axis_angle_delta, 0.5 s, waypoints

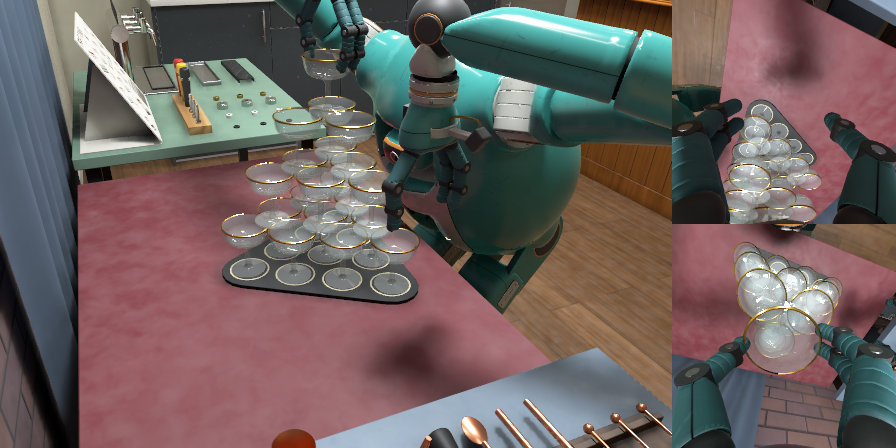R 333 16 1096, 1 1 -100, -16 99 1, 72, tips 0 -47 145, 12 42 146, -12 42 147. L 344 273 947, -1 0 -100, 99 13 -1, 91, tips 0 55 145, 12 -54 147, -12 -54 147. Base. Camera 803 760 1290, -48 -73 -49, -84 54 1

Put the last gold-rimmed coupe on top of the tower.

right position: 0.0 -1.0 2.2; rotation: -0.37 0.08 -0.93 0.2; gripper: 9.1; thumb: 0.0 -1.1 0.0; index: 0.0 1.3 0.0; middle: 0.0 1.2 0.0
left position: 0.0 0.0 0.0; gripper: 9.2; thumb: 0.0 0.1 0.0; index: 0.0 0.0 0.0; middle: 0.0 0.0 0.0
